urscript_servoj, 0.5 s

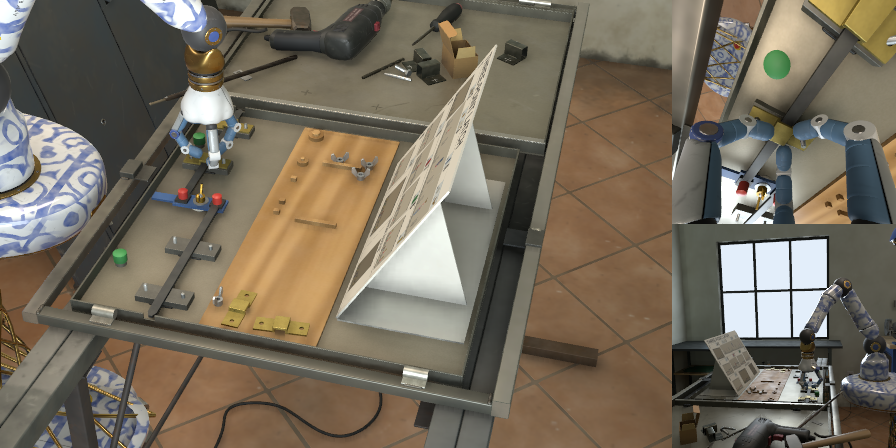R joints 6 24 38 123 -24 42 48, 390 160 921, -1 -3 -100, 100 0 -1, 24, tips 0 -20 131, 18 10 132, -17 10 132. Torso joints 542. Base. Camera 1014 -1362 2024, -20 77 -61, 97 26 1
servoj([0.1013, 0.4134, 0.6587, 2.1495, -0.4146, 0.7272, 0.8352])
rq_move(212)
set_thumb([0.000, -0.020, 0.131])
set_index([0.018, 0.010, 0.132])
set_middle([-0.017, 0.010, 0.132])
set_torso([0.542])
set_base([0.000, 0.000, 0.0000])

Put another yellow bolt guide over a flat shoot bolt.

servoj([0.1014, 0.4126, 0.6591, 2.1510, -0.4140, 0.7272, 0.8355])
rq_move(198)
set_thumb([0.000, -0.025, 0.132])
set_index([0.021, 0.012, 0.132])
set_middle([-0.021, 0.012, 0.133])
